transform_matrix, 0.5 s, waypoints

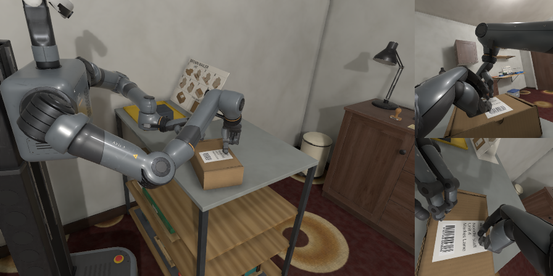R 615 -15 920, -14 -23 -96, 49 83 -27, 0, tips 14 38 122, 24 50 124, 6 44 69, -13 41 62. L 505 20 953, 55 -59 -59, -76 -5 -65, 18, tips 17 -29 124, 25 -64 125, 6 -64 124, -13 -40 67. Base. Camera 307 -894 1447, 23 86 -46, 97 -23 5
right matrix: -0.859 0.493 -0.136 0.615 0.511 0.827 -0.232 -0.015 -0.002 -0.269 -0.963 0.920; gripper: 0.000; thumb: 0.014 0.038 0.122; index: 0.024 0.050 0.124; middle: 0.006 0.044 0.069; ring: -0.013 0.041 0.062
left matrix: -0.353 -0.760 0.546 0.505 -0.803 -0.054 -0.594 0.020 0.481 -0.648 -0.591 0.953; gripper: 0.018; thumb: 0.017 -0.029 0.124; index: 0.025 -0.064 0.125; middle: 0.006 -0.064 0.124; ring: -0.013 -0.040 0.067
base: 0.000 0.000 0.000

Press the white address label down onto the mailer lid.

right matrix: -0.855 0.500 -0.137 0.581 0.518 0.823 -0.233 -0.018 -0.003 -0.270 -0.963 0.921; thumb: 0.016 0.037 0.124; index: 0.024 0.052 0.125; middle: 0.006 0.044 0.075; ring: -0.013 0.040 0.067
left matrix: -0.397 -0.654 0.644 0.514 -0.861 0.022 -0.508 0.117 0.318 -0.756 -0.572 1.000; gripper: 0.019; thumb: 0.017 -0.028 0.123; index: 0.025 -0.064 0.124; ring: -0.013 -0.040 0.066
base: 0.000 0.000 0.001
